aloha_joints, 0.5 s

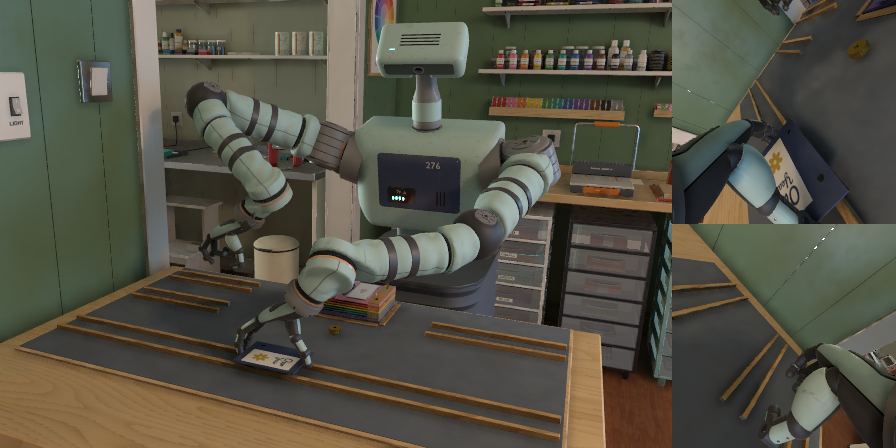R joints 118 74 -119 128 -138 117 -56, 421 -329 875, -1 -5 -100, 0 -100 5, 25, tips 14 14 91, 14 65 91, 5 37 62. L joints 85 9 -51 41 106 -72 -35, 614 -101 807, 9 -2 -100, -1 100 -2, 81, tips 13 21 97, 18 -100 97, 4 -99 99. Torso joints 171. Base. Camera 1412 341 1267, -89 -38 -24, -39 92 2
[1.480, 0.165, -0.886, 0.719, 1.849, -1.260, -0.608, 1.00, 0.013, 0.021, 0.097, 0.018, -0.100, 0.097, 0.004, -0.099, 0.099, 2.060, 1.295, -2.070, 2.228, -2.416, 2.042, -0.981, 0.31, 0.014, 0.014, 0.091, 0.014, 0.065, 0.091, 0.005, 0.037, 0.062, 0.171, 0.000, 0.000, 0.000]

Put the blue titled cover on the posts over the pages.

[1.492, 0.206, -0.881, 0.812, 1.868, -1.314, -0.545, 1.00, 0.013, 0.020, 0.097, 0.018, -0.098, 0.098, 0.004, -0.097, 0.100, 2.060, 1.295, -2.070, 2.229, -2.416, 2.042, -0.981, 0.30, 0.014, 0.014, 0.091, 0.014, 0.065, 0.091, 0.005, 0.037, 0.062, 0.171, 0.000, 0.000, 0.000]
